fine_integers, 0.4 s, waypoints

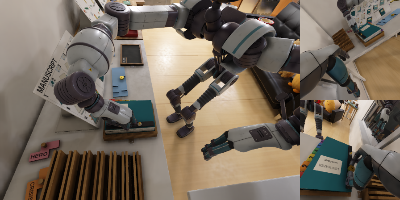R 743 190 82, 1 -4 -100, -78 62 -3, 9, tips 23 36 133, 27 75 134, 9 56 78. L 475 479 157, 0 0 -100, -92 39 0, 119, tips 22 14 152, 30 -130 154, 6 -130 154. Base. Camera 820 481 614, -37 -52 -77, -86 50 8
74284,18975,8209,13552,-28238,670,868,2251,3632,13322,2711,7459,13423,867,5620,7827,47503,47917,15664,-17355,26158,-62,11900,2154,1362,15192,2990,-12962,15359,580,-13013,15448,0,0,0

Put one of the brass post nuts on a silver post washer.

74507,18768,8206,3138,-31291,214,0,2613,4721,12949,2861,6557,13024,869,5557,7884,47474,47894,15708,-17367,26139,-15,11900,2154,1362,15192,2990,-12961,15360,581,-13012,15448,-7,13,-1
